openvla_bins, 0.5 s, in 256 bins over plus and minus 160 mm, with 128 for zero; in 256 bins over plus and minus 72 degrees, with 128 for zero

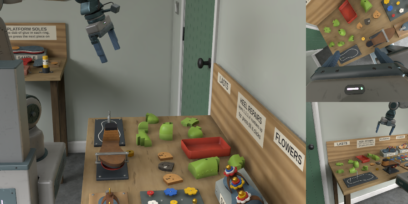R -151 -174 1494, 34 86 38, -29 48 -83, 110. Base. Camera 709, 2 -95 -32

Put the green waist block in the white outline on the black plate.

127 128 128 128 128 128 255 128 128 122
